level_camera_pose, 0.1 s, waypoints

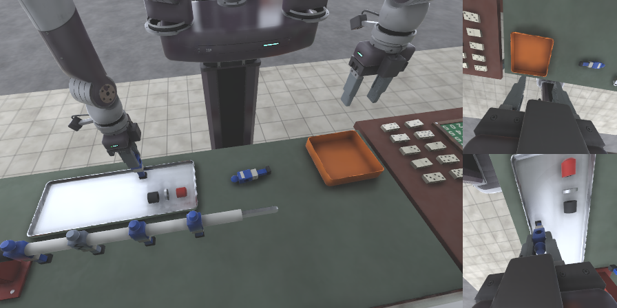R -279 491 381, 0 100 -1, 18 -1 -98, 24. L 294 336 435, 0 100 -1, -99 0 -16, 56. Base. Camera 1390, -1 78 63, 100 2 0
R430623345500600499518499402024 L574584359500600499401500484056 B500500500

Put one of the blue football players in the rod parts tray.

R430623345499600499518499402045 L574584359500600500401500484056
